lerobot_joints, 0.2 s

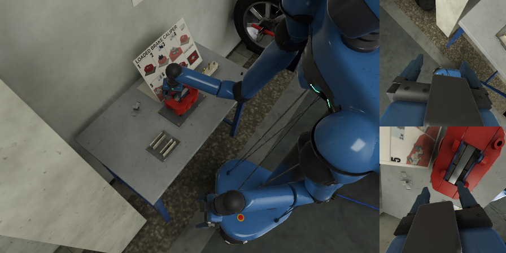R joints 15 11 93 -6 -94 76, 516 -358 159, 12 -15 -98, -99 2 -13, 70. L joints 11 -27 133 5 -77 -11, 369 250 203, 48 0 -88, 0 -100 0, 94. Torso joints 845. Base. Camera 387 443 1274, 2 -48 -88, -100 -2 -2
{"right_j1.pos": 15.0, "right_j2.pos": 10.9, "right_j3.pos": 92.7, "right_j4.pos": -6.3, "right_j5.pos": -94.5, "right_j6.pos": 76.0, "right_grip.pos": 75, "left_j1.pos": 10.8, "left_j2.pos": -26.9, "left_j3.pos": 132.5, "left_j4.pos": 5.3, "left_j5.pos": -77.3, "left_j6.pos": -10.7, "left_grip.pos": 100, "t1.pos": 845.0, "forward.pos": 0.0, "left.pos": 0.0, "turn_left.pos": 0.0}

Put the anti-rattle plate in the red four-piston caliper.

{"right_j1.pos": 13.2, "right_j2.pos": 12.3, "right_j3.pos": 90.2, "right_j4.pos": -7.1, "right_j5.pos": -91.2, "right_j6.pos": 69.3, "right_grip.pos": 75, "left_j1.pos": 10.8, "left_j2.pos": -26.8, "left_j3.pos": 132.5, "left_j4.pos": 5.3, "left_j5.pos": -77.3, "left_j6.pos": -10.7, "left_grip.pos": 100, "t1.pos": 845.0, "forward.pos": 0.1, "left.pos": 0.1, "turn_left.pos": 0.0}
